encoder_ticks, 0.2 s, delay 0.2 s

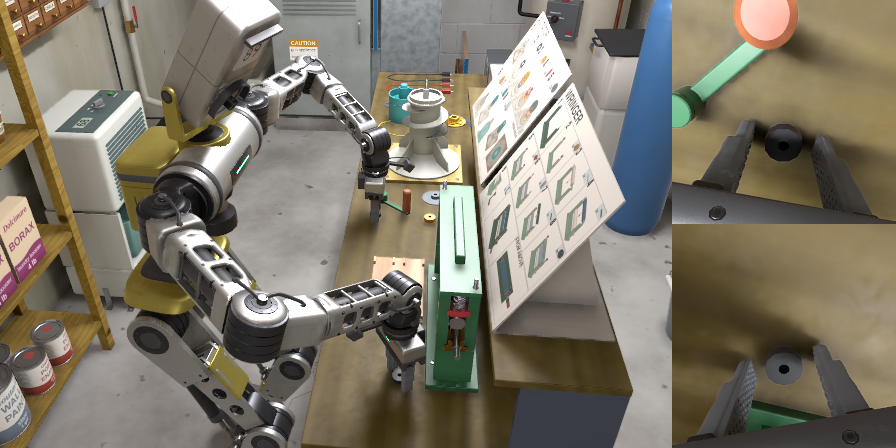R joints 85 44 -104 96 85 -72 18, 462 -206 17, 2 2 -100, -57 82 0, 50. L joints 83 81 -105 122 -103 72 48, 327 340 17, 0 0 -100, 8 -100 0, 50. Torso joints 358. Base. Camera 551 -1046 949, -19 80 -57, 98 21 -3
3020,2553,869,3137,3012,1226,2250,50,2992,2969,853,3437,874,2868,2594,50,358,0,0,2048

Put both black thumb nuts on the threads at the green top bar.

3020,2553,869,3137,3012,1226,2250,24,2992,2969,854,3437,874,2868,2594,24,358,0,0,2048
